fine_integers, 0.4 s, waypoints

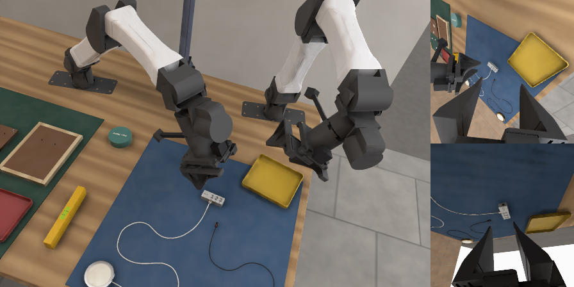R 402 119 924, 20 45 -87, -94 33 -4, 43. L 342 288 1003, 9 -55 -83, 0 83 -55, 75. Camera 896 133 1621, -66 0 -75, -12 99 11
40232,11890,92433,-15585,21800,3546,4300,34154,28768,100346,-358,29276,-8866,7500

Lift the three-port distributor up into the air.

40212,12072,91881,-15651,21849,3535,4300,34584,28571,100387,-1219,29131,-9355,7500
